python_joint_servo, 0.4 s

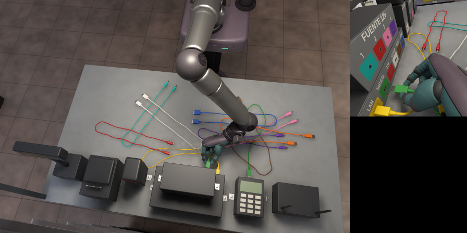R joints 2 78 41 91 66 -86 28, 603 83 845, 70 -8 -71, -11 -99 0, 6, tips 14 30 124, 16 57 125, 7 45 63, -11 43 56, -22 41 51. Torso joints 758. Base. Camera 884 68 1950, -38 -13 -91, -17 98 -7
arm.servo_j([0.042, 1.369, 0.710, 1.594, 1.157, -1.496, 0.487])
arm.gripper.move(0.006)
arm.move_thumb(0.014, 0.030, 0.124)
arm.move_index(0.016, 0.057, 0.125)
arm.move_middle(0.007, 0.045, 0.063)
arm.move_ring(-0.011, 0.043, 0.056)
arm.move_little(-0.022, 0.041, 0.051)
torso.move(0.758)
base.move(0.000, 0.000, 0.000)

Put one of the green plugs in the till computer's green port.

arm.servo_j([0.037, 1.383, 0.704, 1.560, 1.152, -1.483, 0.470])
arm.gripper.move(0.000)
arm.move_thumb(0.015, 0.048, 0.118)
arm.move_index(0.019, 0.040, 0.119)
arm.move_middle(0.007, 0.044, 0.062)
arm.move_ring(-0.010, 0.043, 0.056)
